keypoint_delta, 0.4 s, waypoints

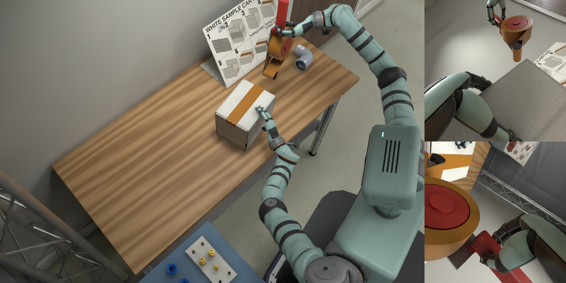R 214 1013 1047, -79 28 55, -58 -4 -81, 16, tips 14 24 104, 17 54 105, 4 52 105. L 150 1285 828, -43 46 78, 22 89 -40, 81, tips 13 10 103, 18 -89 104, 4 -90 105. Base. Camera 1419, -3 87 49, 100 4 0

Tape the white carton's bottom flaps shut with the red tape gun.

R499500500493499489511501513t501525490i500484494m500493497 L498504501501497501502512497t500500501i499515503m500514501 B500500500
